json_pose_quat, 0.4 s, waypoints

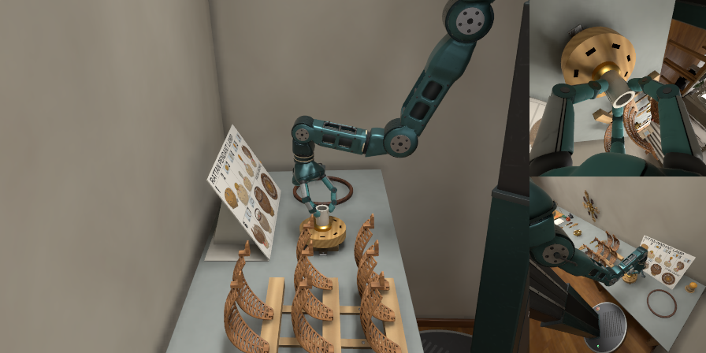R 362 224 108, -54 19 -82, -78 26 58, 35, tips 0 -25 150, 22 13 152, -23 13 151. Base. Camera -406 1245 855, 62 -65 -44, -74 -67 -7
{"arm": {"position": [0.362, 0.224, 0.108], "rotation": [0.173, 0.556, -0.775, -0.247], "gripper": 0.035, "thumb": [0.000, -0.025, 0.150], "index": [0.022, 0.013, 0.152], "middle": [-0.023, 0.013, 0.151]}, "base": [0.000, 0.000, 0.000]}

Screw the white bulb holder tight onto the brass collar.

{"arm": {"position": [0.359, 0.222, 0.109], "rotation": [0.073, 0.236, -0.922, -0.300], "gripper": 0.020, "thumb": [0.000, -0.003, 0.140], "index": [-0.008, -0.005, 0.132], "middle": [0.006, -0.003, 0.133]}}
